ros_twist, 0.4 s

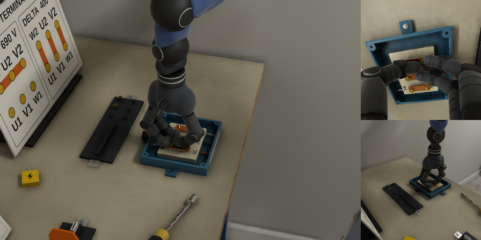R 671 -148 832, 0 -5 -100, 98 21 -1, 0, tips 0 -12 160, 15 13 161, -15 1 156. Base. Camera -25 680 1718, 50 -62 -60, -77 -64 2

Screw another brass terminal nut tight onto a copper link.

twist: {linear: {x: 0.029, y: -0.004, z: 0.020}, angular: {x: 0.11, y: 0.04, z: 0.45}}
gripper: {position: 0.000}
thumb: {thumb_x: 0.000, thumb_y: -0.042, thumb_z: 0.027}
index: {index_x: 0.000, index_y: 0.042, index_z: 0.022}
middle: {middle_x: 0.000, middle_y: 0.010, middle_z: 0.006}
cmd_vel: {linear: {x: 0.000, y: 0.000}, angular: {z: 0.000}}
